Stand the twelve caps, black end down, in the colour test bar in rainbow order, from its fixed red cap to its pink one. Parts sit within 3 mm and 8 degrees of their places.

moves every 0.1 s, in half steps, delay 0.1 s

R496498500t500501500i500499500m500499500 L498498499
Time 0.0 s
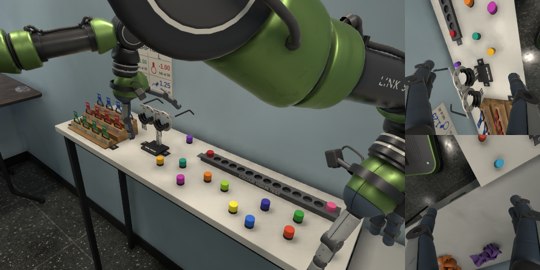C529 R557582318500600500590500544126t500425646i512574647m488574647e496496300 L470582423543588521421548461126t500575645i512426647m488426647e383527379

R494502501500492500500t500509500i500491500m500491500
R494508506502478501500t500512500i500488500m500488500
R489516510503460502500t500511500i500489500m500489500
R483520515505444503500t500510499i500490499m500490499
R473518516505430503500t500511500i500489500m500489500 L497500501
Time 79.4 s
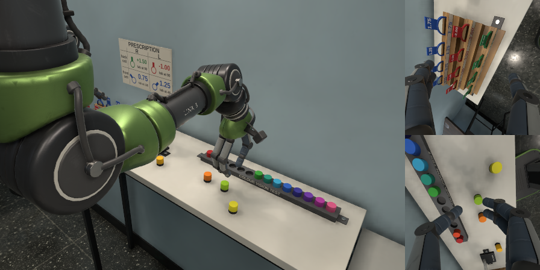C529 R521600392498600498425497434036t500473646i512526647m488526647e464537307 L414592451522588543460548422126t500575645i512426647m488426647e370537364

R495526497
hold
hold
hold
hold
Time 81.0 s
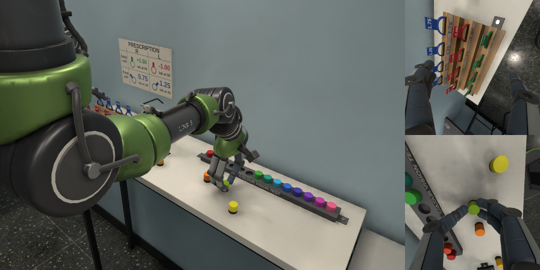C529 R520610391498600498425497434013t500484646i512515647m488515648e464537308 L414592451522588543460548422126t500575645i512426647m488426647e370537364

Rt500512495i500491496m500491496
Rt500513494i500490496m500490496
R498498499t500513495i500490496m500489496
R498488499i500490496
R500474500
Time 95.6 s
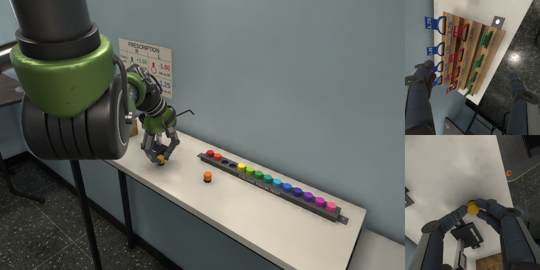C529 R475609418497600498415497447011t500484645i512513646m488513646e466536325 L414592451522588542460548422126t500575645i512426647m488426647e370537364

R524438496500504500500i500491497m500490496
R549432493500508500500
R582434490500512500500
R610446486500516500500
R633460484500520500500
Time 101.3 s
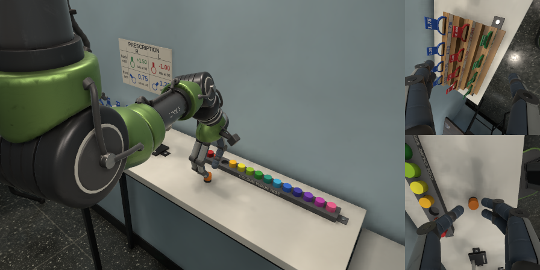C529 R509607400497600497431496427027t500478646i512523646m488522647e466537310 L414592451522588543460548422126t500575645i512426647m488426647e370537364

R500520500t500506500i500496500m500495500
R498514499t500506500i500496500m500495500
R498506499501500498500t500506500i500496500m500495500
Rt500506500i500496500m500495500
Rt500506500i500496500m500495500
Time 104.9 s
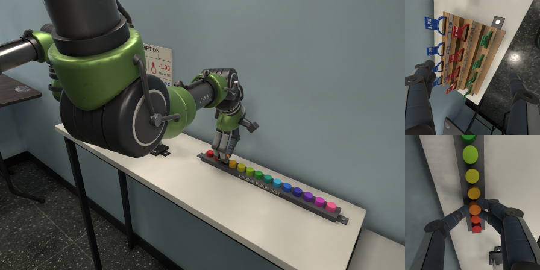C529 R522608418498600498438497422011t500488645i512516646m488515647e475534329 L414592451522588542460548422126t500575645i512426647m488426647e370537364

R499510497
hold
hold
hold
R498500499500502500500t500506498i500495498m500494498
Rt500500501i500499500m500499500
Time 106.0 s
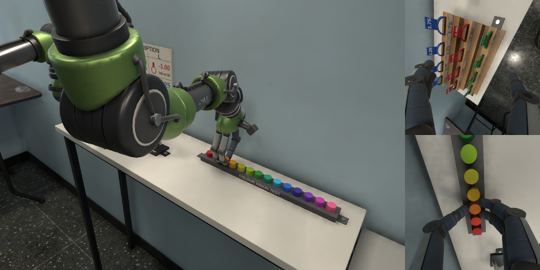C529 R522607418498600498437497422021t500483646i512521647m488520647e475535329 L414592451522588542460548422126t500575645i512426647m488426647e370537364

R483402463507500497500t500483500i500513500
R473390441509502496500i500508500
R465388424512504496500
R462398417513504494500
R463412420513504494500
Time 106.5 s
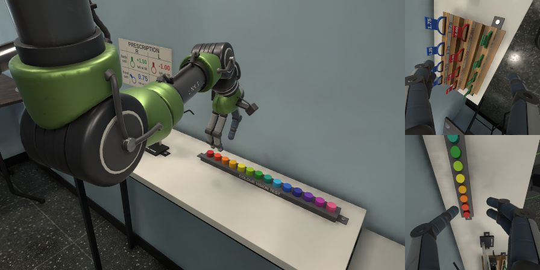C529 R518588409500600503436503423049t500466646i512533647m488533647e470536318 L414592451522588542460548422126t500575645i512426647m488426647e369537364

R470428431510504495500
R476444445
R485464464504502498500
hold
hold
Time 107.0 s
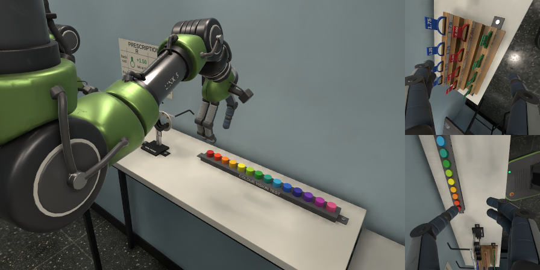C529 R513575397504599510435510425050t500466646i512533647m488533647e462536302 L414592451522588542460548422126t500575645i512426647m488426647e370537364

hold
hold
hold
hold
hold
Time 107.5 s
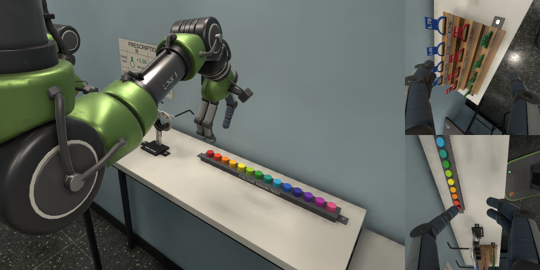C529 R513575397504599510435510425050t500466646i512533647m488533647e462536302 L414592451522588542460548422126t500575645i512426647m488426647e370537364

hold
hold
hold
hold
hold
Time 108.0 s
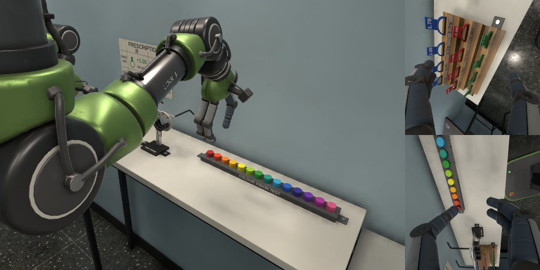C529 R513575397504599510435510425050t500466646i512533647m488533647e462536302 L414592451522588542460548422126t500575645i512426647m488426647e370537364

done
